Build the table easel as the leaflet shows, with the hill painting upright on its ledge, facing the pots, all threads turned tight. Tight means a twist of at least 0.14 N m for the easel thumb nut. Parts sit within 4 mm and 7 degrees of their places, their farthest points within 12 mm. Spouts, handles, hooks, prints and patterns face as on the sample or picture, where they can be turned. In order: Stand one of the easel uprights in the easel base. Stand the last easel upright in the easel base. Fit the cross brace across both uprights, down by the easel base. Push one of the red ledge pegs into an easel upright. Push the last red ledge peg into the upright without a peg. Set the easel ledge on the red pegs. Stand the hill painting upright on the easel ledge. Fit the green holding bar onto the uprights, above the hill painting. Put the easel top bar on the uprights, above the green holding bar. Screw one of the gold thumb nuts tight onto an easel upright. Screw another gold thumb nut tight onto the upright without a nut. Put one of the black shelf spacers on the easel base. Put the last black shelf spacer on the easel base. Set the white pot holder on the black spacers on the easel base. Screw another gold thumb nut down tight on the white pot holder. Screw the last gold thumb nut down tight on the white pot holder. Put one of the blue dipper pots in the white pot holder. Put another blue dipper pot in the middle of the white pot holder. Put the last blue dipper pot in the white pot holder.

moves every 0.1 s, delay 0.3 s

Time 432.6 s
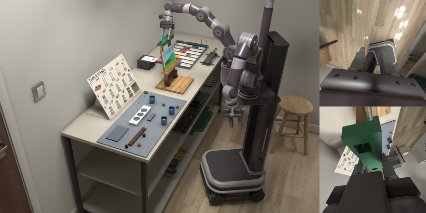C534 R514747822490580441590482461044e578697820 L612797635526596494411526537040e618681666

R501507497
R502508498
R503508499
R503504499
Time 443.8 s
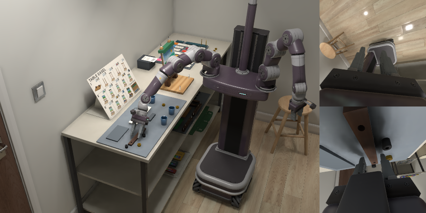C534 R469827647475582448590500457040e527738711 L704797658520596518419526447040e682681682

R500499500500500500460
hold
hold
hold
R501498501
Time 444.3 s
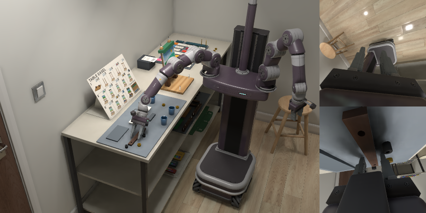C534 R469827646475582448590500457024e527738711 L704797658520596518419526447040e682681682

R501492501
R501484501
R501479501
R501478501
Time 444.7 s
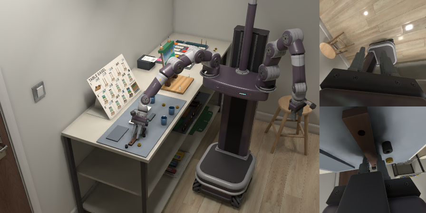C534 R469826646475582448590500457023e527737711 L704797658520596518419526447040e682681682

R501480501
R501485501
R500492501
hold
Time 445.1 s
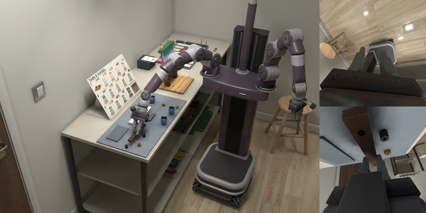C534 R469818646475582448590500457023e528730712 L704797658520596518419526447040e682681682

hold
hold
R504492511
R508485523
R513478534500500499500
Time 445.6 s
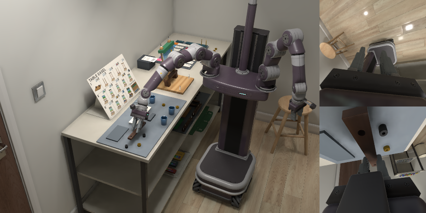C534 R469816646475582448590500457023e528729712 L704797658520596518419526448040e682681682

R516474542
R517472546500499498500
R517472546
R517473546500499498500
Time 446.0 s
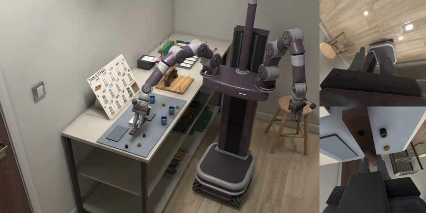C534 R473809657475581448590499456023e532717720 L704797658520596518419526447040e682681682

R517473547
R518473547500500498500
R518473547
R518474547501499498500
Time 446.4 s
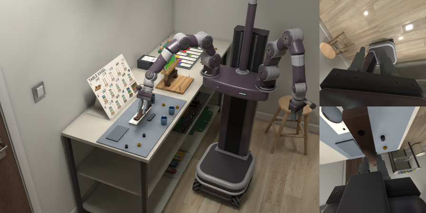C534 R479798676477581446590497457023e540703734 L704797658520596518419526447040e682681682

R517474548501499498500
R517475548500499498500
R517475549500499498500
R518476549500499498500
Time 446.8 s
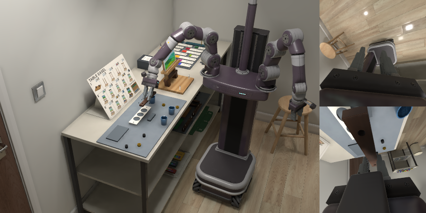C534 R486786696478581446590496457023e549692746 L704797658520596518419526448040e682681682

R518477549500499498500
R518478549e518482517 Le500500501
R518478549501500498500
R518479549501500497500
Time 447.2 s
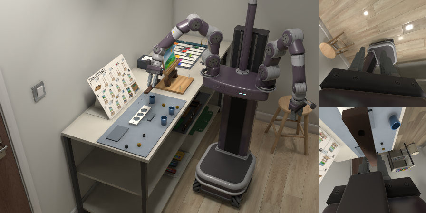C534 R493775716480581445591494458023e560685755 L704797658520596518419526447040e682681682

R518479549500499497500
R518478548
R518478549500499498500
R518480549
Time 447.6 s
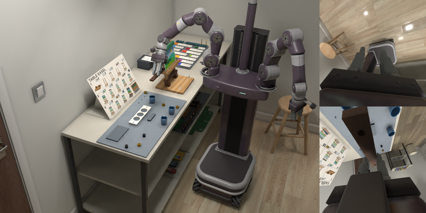C534 R500766737482581445590491458023e568679761 L704797658520596518419526447040e682681682

R517480549501499498500
R518481550500499498500
R518482550500499497500
R518483550
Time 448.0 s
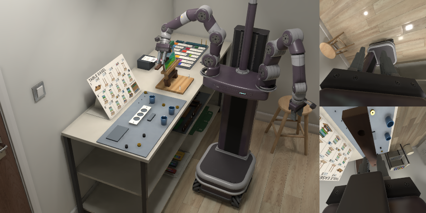C534 R508757758484581444591490459023e572677765 L704797658520596518419526447040e682681682

R518483550
R518483550500500498500
R518484551500499497500
R519485551
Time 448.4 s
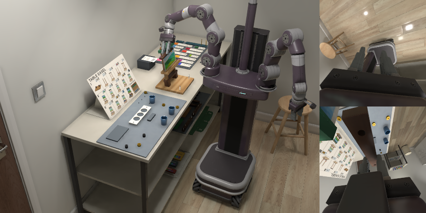C534 R515749779486581443591488459023e572677772 L704796658520596518419526447040e682681682

R518486550500499498500
R518486548500500498500
R517487545500500498500
R513490536
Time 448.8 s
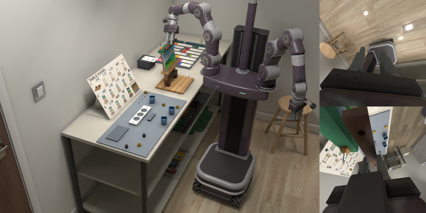C534 R521743798488581442591486460023e570678780 L704796658520596518419526447040e682681682

R509493525500499499500
R505496512
hold
hold
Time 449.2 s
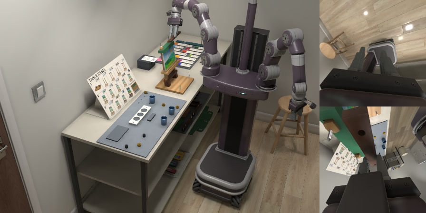C534 R528737817489581442590484460023e568682791 L704796658520596518419526447040e682681682

hold
hold
hold
R499500499
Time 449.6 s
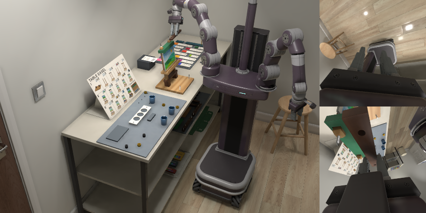C534 R529736820490581442590483461023e567683794 L704796658520596518419526447040e682681682

R499500498
hold
hold
hold
R491501498
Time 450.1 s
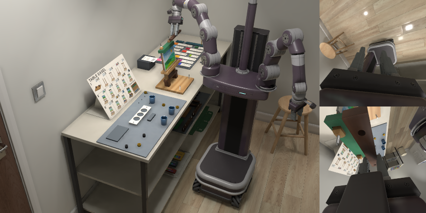C534 R529737820490581442590483461023e567683794 L704796658520596518419526447040e682681682

R482502496501500499500
R477503495502500499500
R476504495502500499500
R476504495502500499500
R476503496502500500500
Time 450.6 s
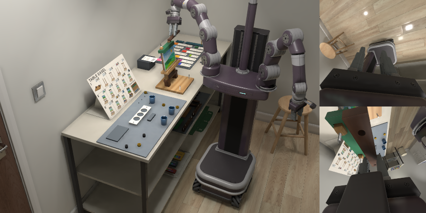C534 R524737819491581443590482461023e564684794 L704796658520596518419526447040e682681682

R478503496502500500500
R482504496
R489505497501501500500
R496506498
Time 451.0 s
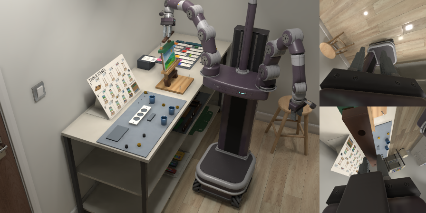C534 R514739817493583445590482461023e559687795 L704796658520596518419526447040e682681682

R501505499
R502504499
R501503498
R500502497
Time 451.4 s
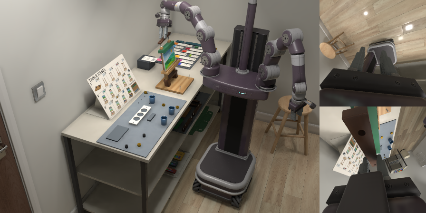C534 R509742816492584446590482460023e557687795 L704796658520596518419526447040e682681682

R500502498498500501500
R501502499497500501500
R501502499497500501500
R501502499497500501500
